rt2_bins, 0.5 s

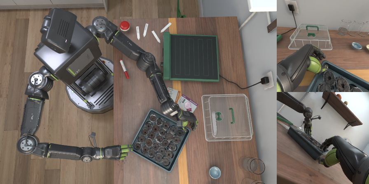R 606 -158 51, 51 56 -65, 43 49 76, 34, tips 15 23 124, 24 71 125, 6 71 125, -10 40 66, -22 39 60. L 789 158 58, 56 -34 -76, -51 -86 1, 24, tips 15 -27 124, 21 -65 126, 4 -67 126, -13 -66 121, -27 -69 110. Camera 602 -76 1228, -14 16 -98, 73 69 0

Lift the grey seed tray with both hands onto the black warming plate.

0 136 137 118 127 127 128 166 128 128 128 128 128 128 128 128 128 128 128 128 128 128 128 128 128 112 129 128 129 195 128 131 129 128 125 129 128 128 128 128 128 128 128 128 128
